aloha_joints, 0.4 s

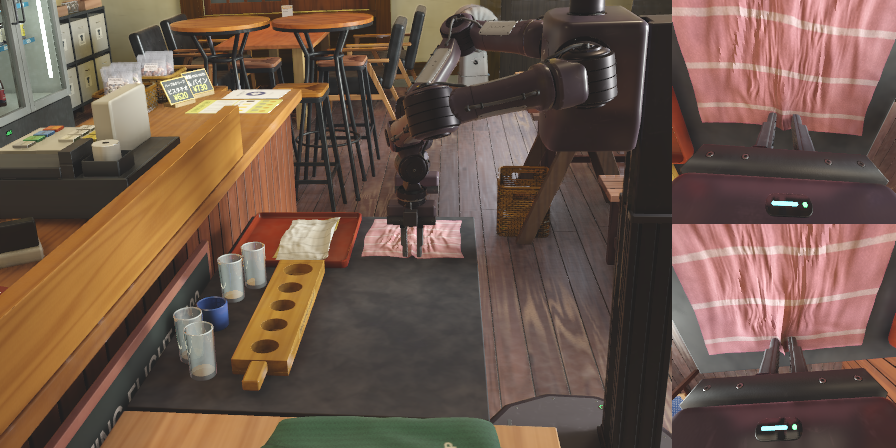R joints 92 38 -124 104 -58 -6 63, 424 -179 13, 0 0 -100, 100 1 0, 13. L joints 82 19 -109 94 -69 -9 76, 420 45 13, 0 0 -100, -100 -1 0, 22. Torso joints 749. Base. Camera 278 1778 744, 17 -92 -35, -99 -16 -5
[1.433, 0.326, -1.911, 1.642, -1.196, -0.160, 1.321, 0.20, 1.612, 0.664, -2.158, 1.817, -1.016, -0.102, 1.102, 0.12, 0.749, 0.000, 0.000, 0.000]

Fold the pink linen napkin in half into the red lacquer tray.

[1.432, 0.327, -1.912, 1.640, -1.195, -0.160, 1.318, 0.10, 1.611, 0.666, -2.159, 1.817, -1.014, -0.103, 1.099, 0.00, 0.749, 0.000, 0.000, 0.000]
